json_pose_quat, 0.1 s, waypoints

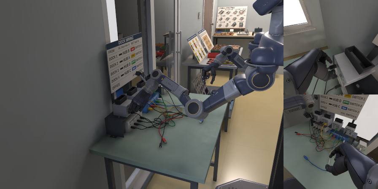R 360 -210 195, -11 44 -89, 97 23 -1, 15, tips 15 26 124, 16 68 125, 7 44 74, -10 41 66, -21 39 60. L 693 228 144, 51 -1 -86, 0 -100 1, 12, tips 13 -28 123, 15 -68 125, 7 -44 66, -10 -42 59, -22 -41 53. Base. Camera 113 1240 714, 42 -83 -38, -90 -43 -6
{"right": {"position": [0.360, -0.210, 0.195], "rotation": [0.185, -0.604, -0.762, -0.143], "gripper": 0.015, "thumb": [0.015, 0.026, 0.124], "index": [0.016, 0.068, 0.125], "middle": [0.007, 0.044, 0.074], "ring": [-0.010, 0.041, 0.066], "little": [-0.021, 0.039, 0.060]}, "left": {"position": [0.693, 0.228, 0.144], "rotation": [0.003, 0.965, 0.000, 0.263], "gripper": 0.012, "thumb": [0.013, -0.028, 0.123], "index": [0.015, -0.068, 0.125], "middle": [0.007, -0.044, 0.066], "ring": [-0.010, -0.042, 0.059], "little": [-0.022, -0.041, 0.053]}, "base": [0.000, 0.000, 0.000]}

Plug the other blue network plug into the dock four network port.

{"right": {"position": [0.356, -0.159, 0.154], "rotation": [0.186, -0.622, -0.744, -0.157], "index": [0.015, 0.069, 0.126], "middle": [0.006, 0.044, 0.073], "ring": [-0.010, 0.041, 0.065], "little": [-0.021, 0.039, 0.059]}, "left": {"position": [0.675, 0.228, 0.164], "rotation": [0.006, 0.965, -0.004, 0.263], "gripper": 0.014, "thumb": [0.014, -0.026, 0.124], "index": [0.015, -0.068, 0.126], "middle": [0.007, -0.044, 0.074], "ring": [-0.010, -0.040, 0.064], "little": [-0.021, -0.040, 0.057]}, "base": [0.000, 0.000, -0.001]}
